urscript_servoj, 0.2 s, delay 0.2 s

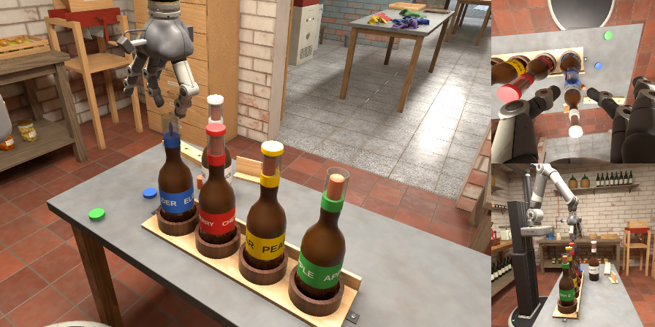R joints 11 14 -11 128 -2 46 -127, 442 -133 336, 1 6 -100, 7 100 6, 49, tips 0 -36 174, 30 110 168, 0 36 177, -30 110 169. Torso joints 877. Camera -15 -685 612, 68 51 -52, 61 -79 3
servoj([0.1996, 0.2502, -0.1902, 2.2269, -0.0426, 0.7992, -2.2211])
rq_move(174)
set_thumb([0.000, -0.036, 0.174])
set_index([0.030, 0.110, 0.168])
set_middle([0.000, 0.036, 0.177])
set_ring([-0.030, 0.110, 0.169])
set_torso([0.877])

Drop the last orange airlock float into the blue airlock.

servoj([0.1490, 0.2851, -0.1821, 2.1460, -0.0333, 0.8117, -2.0767])
rq_move(168)
set_thumb([0.000, -0.037, 0.175])
set_index([0.030, 0.124, 0.158])
set_middle([0.000, 0.035, 0.178])
set_ring([-0.030, 0.124, 0.158])
